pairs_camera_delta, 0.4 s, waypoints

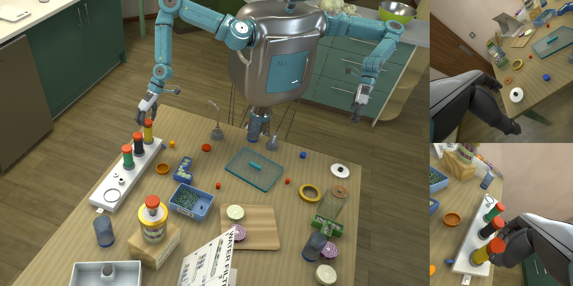R -291 -94 1487, -11 73 68, -63 48 -61, 36, tips 15 20 124, 22 71 125, 4 71 125. L 620 -132 1539, -9 72 69, 24 -65 72, 88, tips 15 5 124, 21 -99 126, 4 -98 125. Base. Camera 1146, 9 -72 -69

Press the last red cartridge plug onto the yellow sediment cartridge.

R: position x=-1 y=+9 z=+9 rotation rx=-0.1 ry=+0.0 rz=+0.1 grip=-15 thumb thumb_x=+1 thumb_y=+20 thumb_z=-4 index index_x=-1 index_y=-12 index_z=-3 middle middle_x=+0 middle_y=-6 middle_z=-2 | L: position x=+0 y=+0 z=+0 grip=-1 thumb thumb_x=+0 thumb_y=-1 thumb_z=+0 index index_x=+0 index_y=+0 index_z=+0 middle middle_x=+0 middle_y=+0 middle_z=+0 | base forward=+0 left=+0 turn_left=+0.0
